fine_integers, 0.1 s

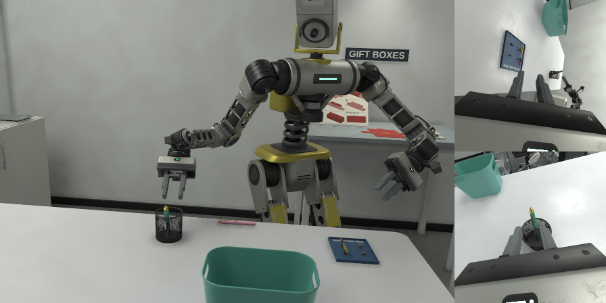R 168 -561 125, 73 -37 -57, -45 -89 0, 34. L 416 -12 147, 10 -86 -51, -35 -51 79, 26. Base. Camera 1198 -893 528, -87 42 -25, 43 90 3
16841,-56100,12523,25326,-6028,13245,3429,41564,-1222,14736,20934,-3139,3212,2592,0,0,0

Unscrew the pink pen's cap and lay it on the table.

17581,-53410,13754,26442,-3694,13223,3429,41573,-1229,14730,20926,-3138,3197,2592,1,-1,0
